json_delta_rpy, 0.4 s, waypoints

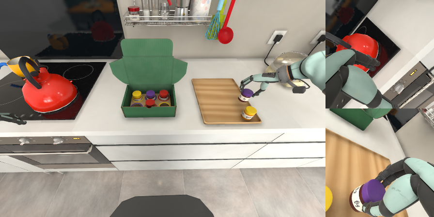R 543 -400 1003, 8 9 -99, 62 78 12, 37, tips 13 13 105, 18 63 105, 3 62 105. L 329 448 1038, 0 0 -100, -100 0 0, 81, tips 13 10 103, 18 -89 104, 3 -89 105. Base. Head -2 42. Camera 141 -3 1365, 65 -2 -76, -3 -100 0

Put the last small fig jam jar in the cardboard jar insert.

{"right": {"position": {"x": -2.1, "y": 51.9, "z": 50.8}, "grip": 0.26, "thumb": {"thumb_x": 1.0, "thumb_y": 19.0, "thumb_z": -4.0}, "index": {"index_x": -0.8, "index_y": -12.0, "index_z": -2.0}, "middle": {"middle_x": 0.0, "middle_y": -6.0, "middle_z": -2.0}}, "left": {"position": {"x": -0.4, "y": 0.6, "z": -0.2}, "rotation": {"roll": 0.0, "pitch": -0.1, "yaw": 0.0}}, "base": {"forward": -0.3, "left": 0.3, "turn_left": 0.1}}
